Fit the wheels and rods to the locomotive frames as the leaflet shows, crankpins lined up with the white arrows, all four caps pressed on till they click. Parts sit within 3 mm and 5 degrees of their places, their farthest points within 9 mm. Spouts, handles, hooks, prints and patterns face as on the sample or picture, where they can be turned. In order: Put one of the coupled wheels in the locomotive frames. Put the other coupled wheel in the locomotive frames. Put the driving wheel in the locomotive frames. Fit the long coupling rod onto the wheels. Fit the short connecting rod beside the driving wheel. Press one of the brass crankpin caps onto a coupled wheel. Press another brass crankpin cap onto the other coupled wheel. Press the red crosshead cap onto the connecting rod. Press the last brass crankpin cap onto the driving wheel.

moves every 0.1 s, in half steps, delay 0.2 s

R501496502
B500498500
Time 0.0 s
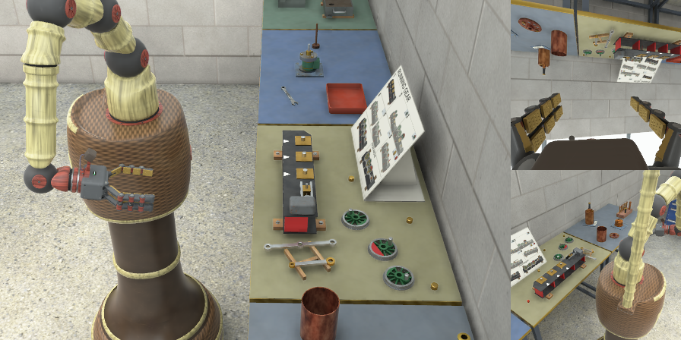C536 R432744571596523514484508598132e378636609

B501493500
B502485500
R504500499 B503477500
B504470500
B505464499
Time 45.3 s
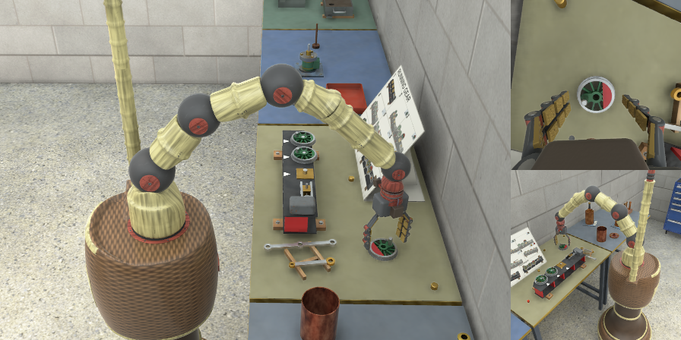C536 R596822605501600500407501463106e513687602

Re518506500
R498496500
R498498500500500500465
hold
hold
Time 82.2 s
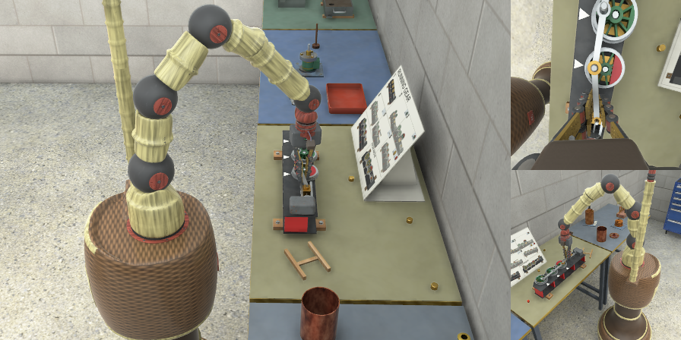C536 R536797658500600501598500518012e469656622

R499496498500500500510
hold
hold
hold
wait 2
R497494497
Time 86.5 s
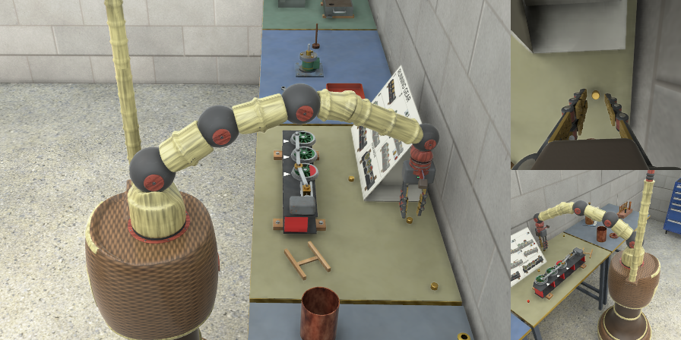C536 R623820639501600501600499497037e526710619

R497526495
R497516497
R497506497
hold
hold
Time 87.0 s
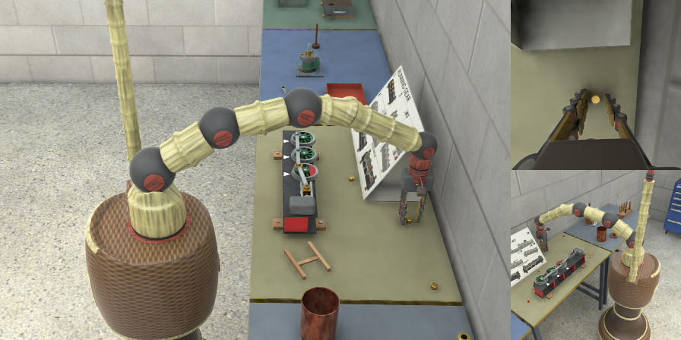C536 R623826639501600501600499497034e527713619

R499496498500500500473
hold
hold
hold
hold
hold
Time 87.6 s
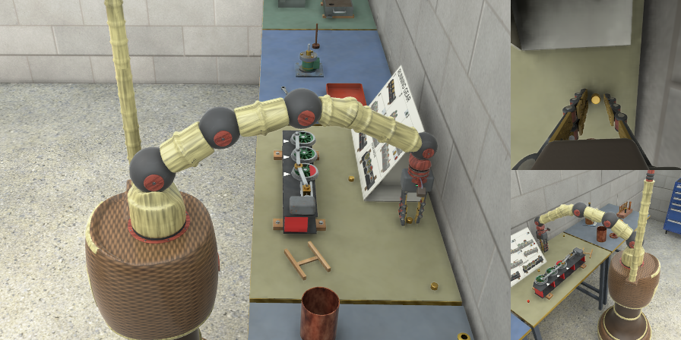C536 R623826639501600501600499497033e527714619

hold
hold
hold
hold
hold
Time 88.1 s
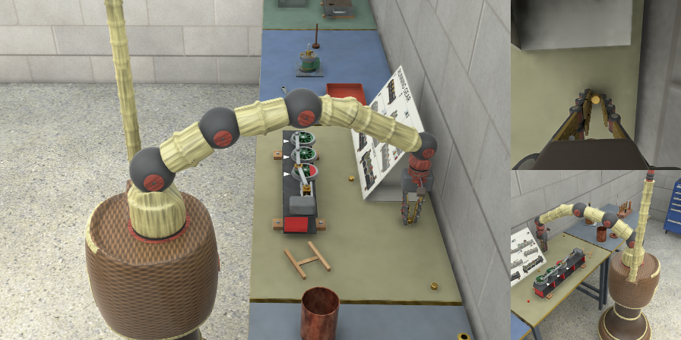C536 R623826639501600501600499497018e527713619

hold
R497482497
R496464499
R494432501
R486412505
R472400516
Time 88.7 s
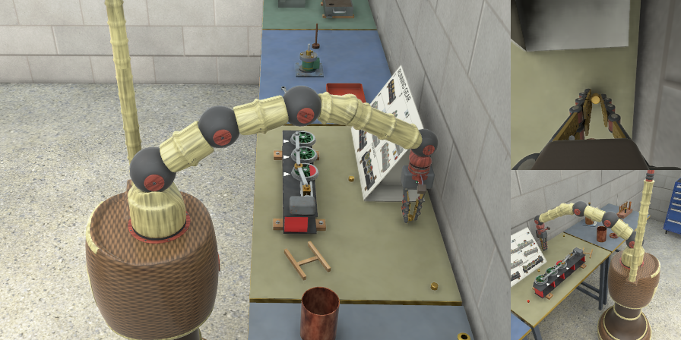C536 R623820639501600501600499497018e526709619

R452406528
R432424541
R418442550
R410464557
R408474558
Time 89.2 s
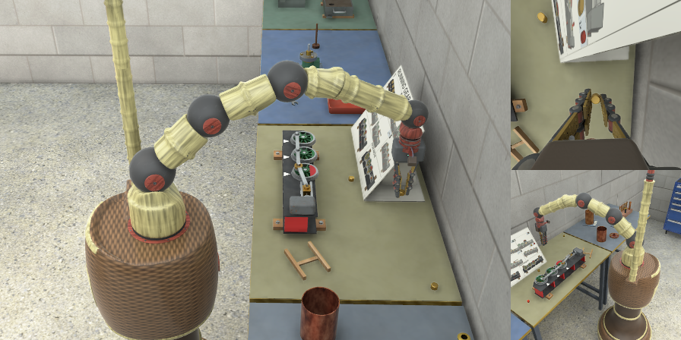C536 R610799647502600501600498497018e514690622

R406480558
R406480558
R406480558
R405480560
R405480560
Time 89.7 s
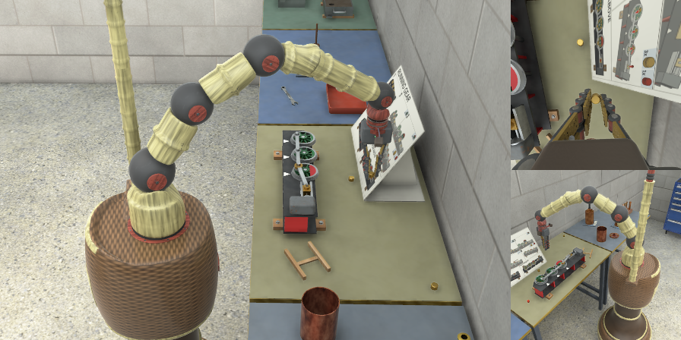C536 R587795663502600501600498497018e499676628

R406480558
R406480558
R406480558
R406482558
R406482558
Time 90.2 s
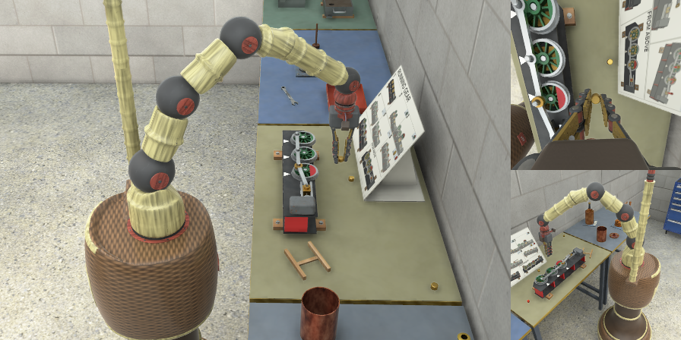C536 R566791678502600501600498497018e487668632

R408480558
R410482557
R418488550
R431496541
R452504528
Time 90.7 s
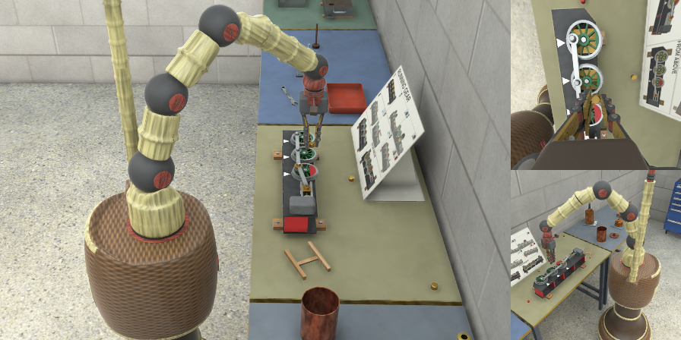C536 R541787695501600501600499497018e472661637

R472512516
R486514505
R494512501
R499506498
R499504498
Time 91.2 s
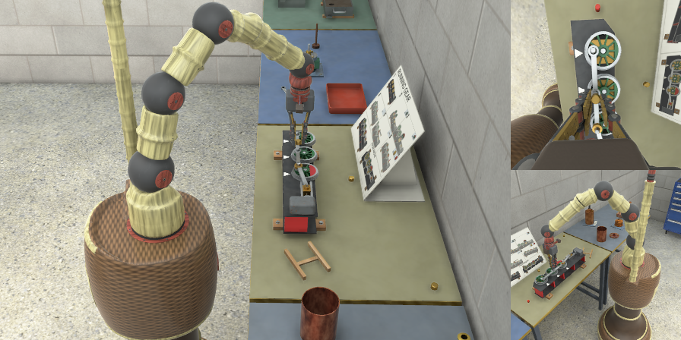C536 R534790699500600501600500497018e470662640

hold
hold
R499498498
hold
hold
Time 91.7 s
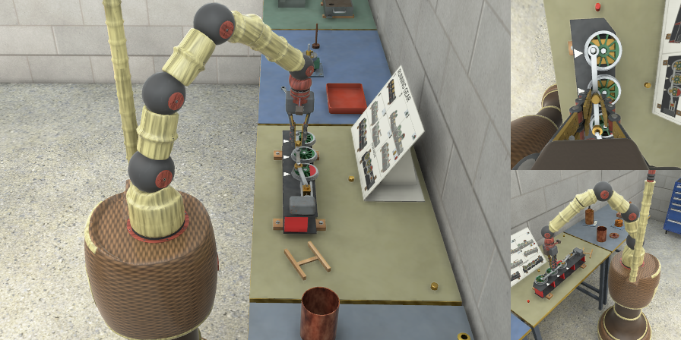C536 R534791699501600501600499497018e470662640

hold
R499496498500498500500
R497500497
R497504497
R497508497
R499506498
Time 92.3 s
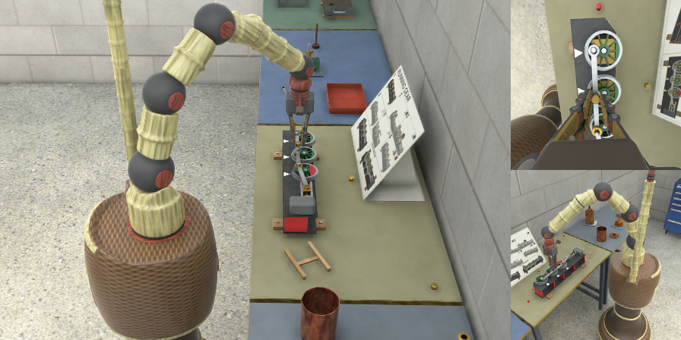C536 R534792699500600501600500498018e470662640

R499504498
R499502498
hold
R497500497
hold
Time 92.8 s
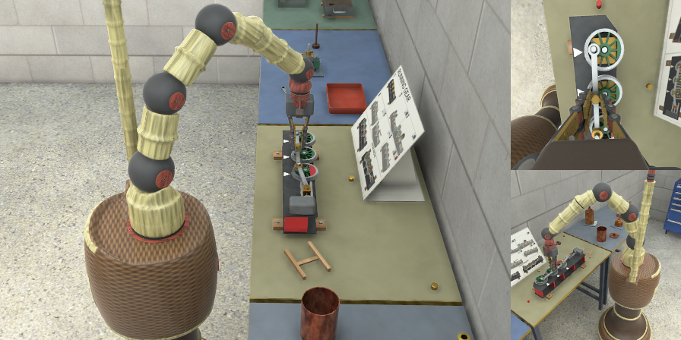C536 R534794699500600501600500498018e471663641

R498498500
hold
R500498498
R499500496
hold
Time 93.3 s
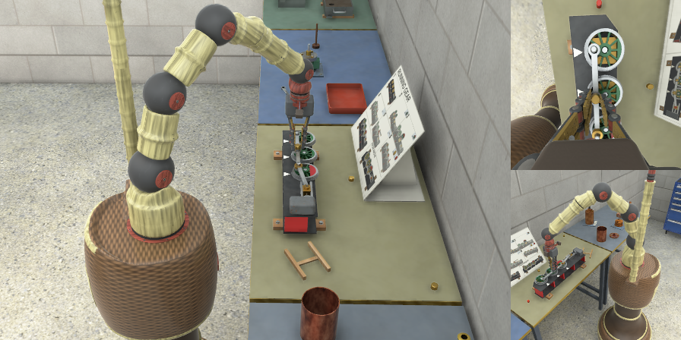C536 R534795699500600501600500498018e471663641

hold
R497498497
R497500497
R499504498
hold
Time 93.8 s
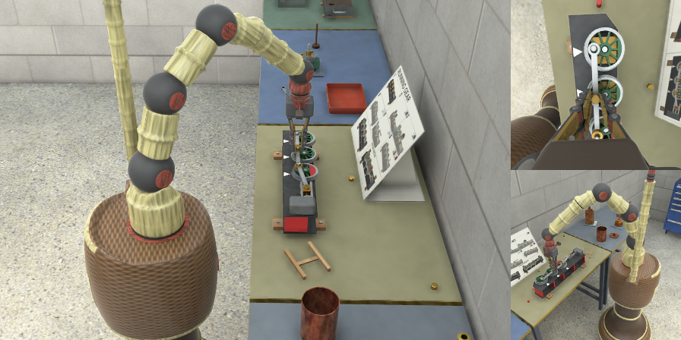C536 R534796699501600501600499498018e471664641

R499500498
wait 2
R499502498
R499506498
R497510497
R497514497
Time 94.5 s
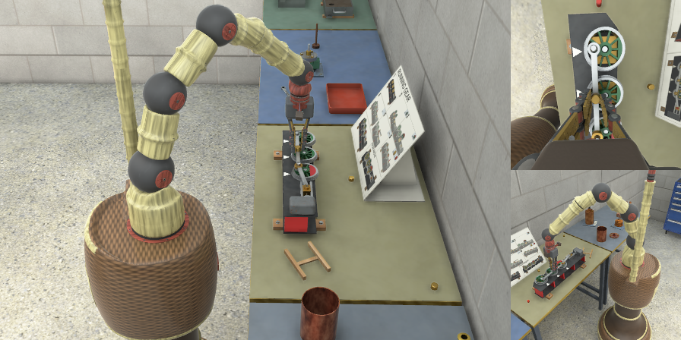C536 R534796699501600501600499498018e472664642

R499518498
R499522498
hold
hold
R499510498
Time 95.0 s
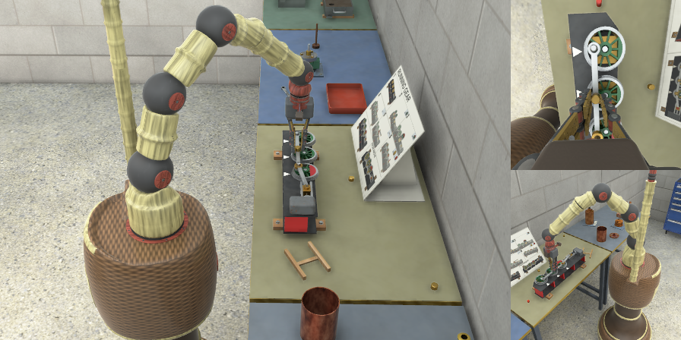C536 R534796699501600502600499498018e472665642

R499498498500500500510
R499496498
hold
hold
R497496497
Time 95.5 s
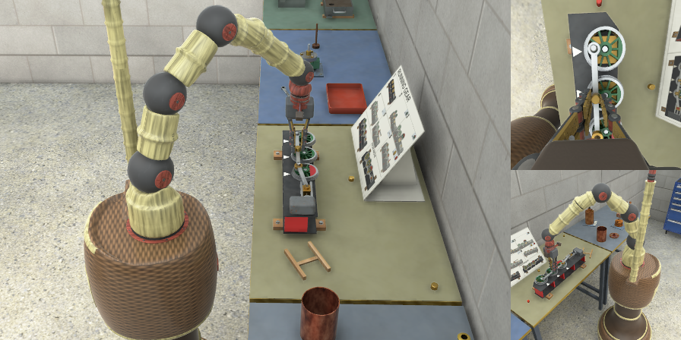C536 R534796699500600501600500498018e472664642

hold
R497492497
R499482498
R500470498500498500500
R511452496502490500500
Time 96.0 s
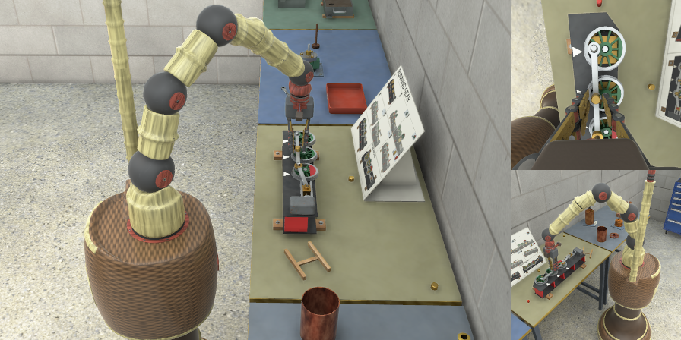C536 R534796699500600501600500498028e472664642

R524444493502480499500
R548456489502464499500
R565482487502450499503
R577508486502442499500
R581520487503440497500
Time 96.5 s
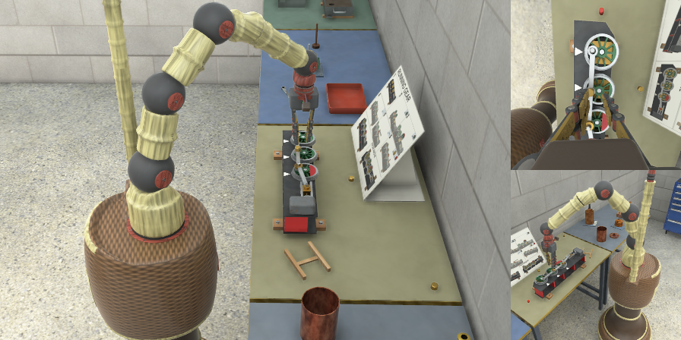C536 R539786698501600503599499512028e471661638

R579526486503438495500
R580530484503438495500
R580534484504438493500
R579542486504438493500
R577552488504440493500
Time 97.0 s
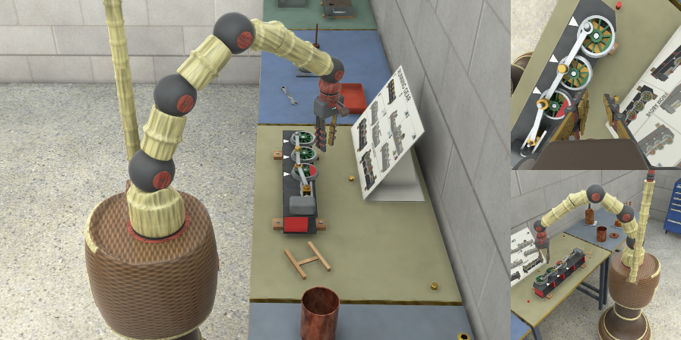C536 R560792695501600505580496560031e484669640

R571562488503444495503
R555568493503458495500
R534568496503474495500
R515556499501488496500
R502540500500496498503
